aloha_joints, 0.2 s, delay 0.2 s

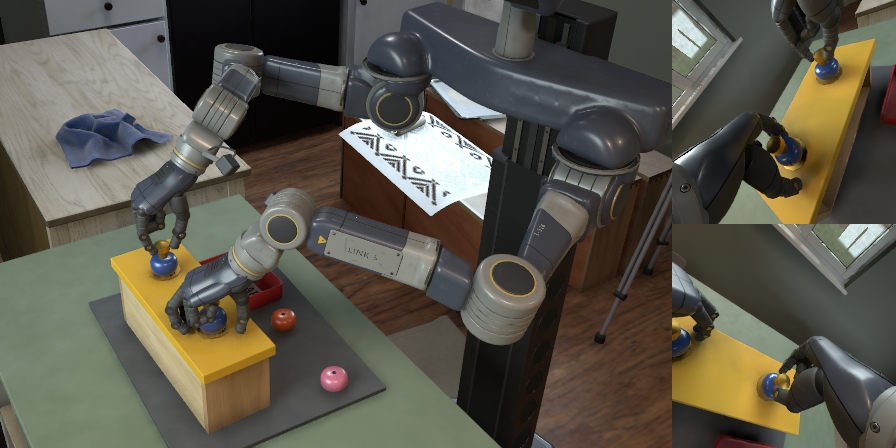R joints 47 95 -79 92 64 -81 59, 577 -227 196, 1 0 -100, 97 -24 0, 9, tips 15 29 124, 16 63 126, 6 44 68, -10 41 60, -22 40 54. L joints 11 86 -75 66 73 -64 12, 599 -57 152, 0 -2 -100, -72 69 -1, 65, tips 15 -6 124, 23 -84 126, 6 -88 125, -10 -41 64, -21 -39 58. Torso joints 523. Base. Camera 1108 769 957, -56 -62 -54, -75 66 3
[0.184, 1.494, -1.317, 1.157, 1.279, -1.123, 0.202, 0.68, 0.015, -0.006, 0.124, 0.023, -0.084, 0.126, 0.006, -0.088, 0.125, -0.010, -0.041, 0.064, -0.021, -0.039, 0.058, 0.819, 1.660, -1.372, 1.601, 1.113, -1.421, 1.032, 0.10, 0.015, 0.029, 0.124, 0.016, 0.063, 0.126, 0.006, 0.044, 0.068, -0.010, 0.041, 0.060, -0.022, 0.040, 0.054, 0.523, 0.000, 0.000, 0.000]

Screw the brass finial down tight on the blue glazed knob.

[0.186, 1.473, -1.337, 1.158, 1.260, -1.108, 0.206, 0.68, 0.016, -0.007, 0.124, 0.023, -0.087, 0.126, 0.006, -0.087, 0.125, -0.010, -0.041, 0.064, -0.021, -0.039, 0.058, 0.825, 1.659, -1.371, 1.599, 1.113, -1.427, 1.033, 0.08, 0.016, 0.030, 0.124, 0.016, 0.063, 0.126, 0.006, 0.044, 0.067, -0.011, 0.041, 0.060, -0.021, 0.040, 0.054, 0.522, 0.000, 0.000, 0.000]
